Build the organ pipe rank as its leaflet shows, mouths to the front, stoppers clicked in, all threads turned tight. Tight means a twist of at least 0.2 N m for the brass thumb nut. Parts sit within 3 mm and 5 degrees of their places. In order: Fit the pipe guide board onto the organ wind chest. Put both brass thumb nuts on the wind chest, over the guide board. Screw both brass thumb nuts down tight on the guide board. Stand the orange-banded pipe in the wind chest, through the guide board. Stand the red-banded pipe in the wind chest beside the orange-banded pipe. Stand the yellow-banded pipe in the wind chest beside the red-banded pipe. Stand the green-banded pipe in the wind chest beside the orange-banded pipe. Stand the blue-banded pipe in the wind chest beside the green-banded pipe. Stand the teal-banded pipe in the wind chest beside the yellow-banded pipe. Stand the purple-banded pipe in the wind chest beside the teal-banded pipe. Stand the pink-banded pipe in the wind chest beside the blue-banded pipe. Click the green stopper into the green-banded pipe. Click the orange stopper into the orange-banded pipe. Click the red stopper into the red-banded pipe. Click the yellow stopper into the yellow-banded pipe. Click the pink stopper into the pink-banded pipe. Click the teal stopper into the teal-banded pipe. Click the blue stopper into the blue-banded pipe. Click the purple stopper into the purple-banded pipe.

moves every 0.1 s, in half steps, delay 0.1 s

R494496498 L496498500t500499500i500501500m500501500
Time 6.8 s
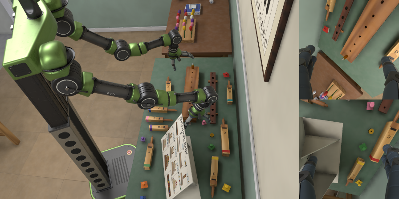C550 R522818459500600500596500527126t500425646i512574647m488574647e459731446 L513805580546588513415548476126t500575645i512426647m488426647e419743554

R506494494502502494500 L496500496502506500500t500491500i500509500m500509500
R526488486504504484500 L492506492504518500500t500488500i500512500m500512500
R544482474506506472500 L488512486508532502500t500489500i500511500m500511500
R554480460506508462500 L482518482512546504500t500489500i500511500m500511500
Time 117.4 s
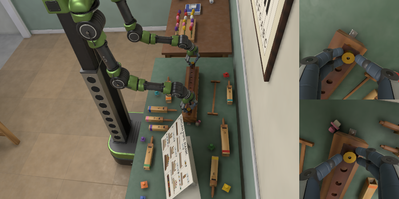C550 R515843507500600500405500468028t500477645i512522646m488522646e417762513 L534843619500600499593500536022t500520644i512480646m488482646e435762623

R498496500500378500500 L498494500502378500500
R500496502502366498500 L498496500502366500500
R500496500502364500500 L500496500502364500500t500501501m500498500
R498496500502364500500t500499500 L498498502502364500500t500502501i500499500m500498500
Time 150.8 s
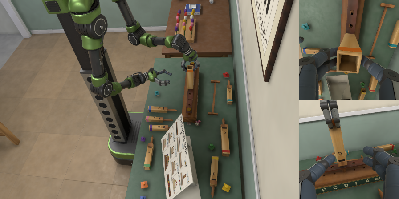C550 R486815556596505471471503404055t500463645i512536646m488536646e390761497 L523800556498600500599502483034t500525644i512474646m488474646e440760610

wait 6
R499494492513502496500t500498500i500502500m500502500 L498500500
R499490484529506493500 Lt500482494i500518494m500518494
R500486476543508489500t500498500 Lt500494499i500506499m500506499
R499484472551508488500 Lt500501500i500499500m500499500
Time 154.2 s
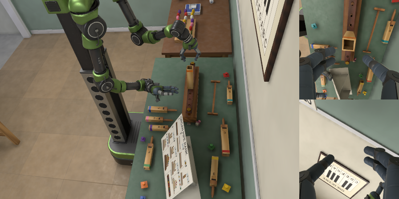C550 R493799507590486458543547577059t500461645i512537646m488537646e391763509 L524777556498600500599502483054t500536646i512465646m488465646e445758606

R504492461557514454500
R504492463557516454500
R504494463555518452500
R504494465553520453500
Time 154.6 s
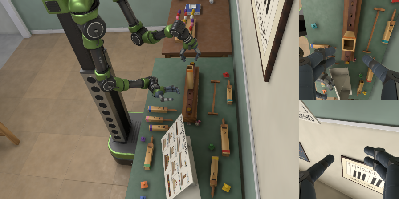C550 R494798500581479445557506582059t500461645i512537646m488537646e394763512 L524777556498600500599502483054t500536646i512465646m488465646e445758606

R503494467551522451500
R503492469551524451500
R501494469549526451500
R501492471549528451500
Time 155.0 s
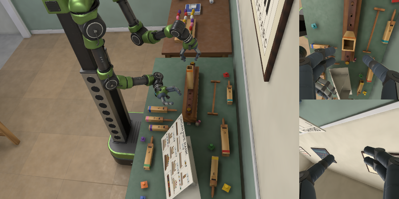C550 R494797493564476427562461568059t500461645i512537646m488537646e400763515 L524777556498600500599502483054t500536646i512465646m488465646e445758606

R502492473547530452500
R502492475547532452500
R502490477545534452500
R502490477545536452500
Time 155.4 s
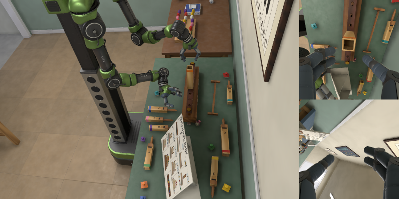C550 R494796489546482413558432545059t500461645i512537646m488537646e403764516 L524777556498600500599502483054t500536646i512465646m488465646e445758606

R503490479543536452500
R503492481543538452500
R503492483541540455500
R503490483541542455500
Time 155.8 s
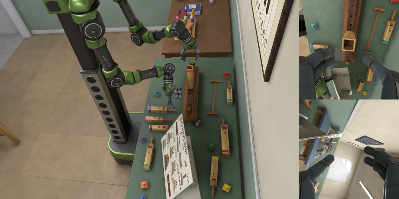C550 R495795485523495403541410514059t500461645i512537646m488537646e408763517 L524777556498600500599502483054t500536646i512465646m488465646e445758606

R503490483541544457500
R506490485539544457500
R506490487539546457500
R506490487538546457500
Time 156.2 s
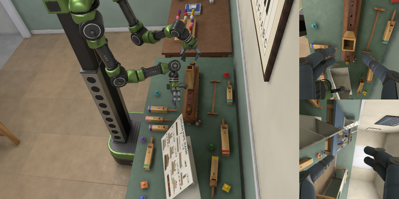C550 R495794482496519402513403480059t500461645i512537646m488537646e415763518 L524777556498600500599502483054t500536646i512465646m488465646e445758606

R506490487538548457500
R506490487538548459500
R506490487538550459500
R506488487538550461500
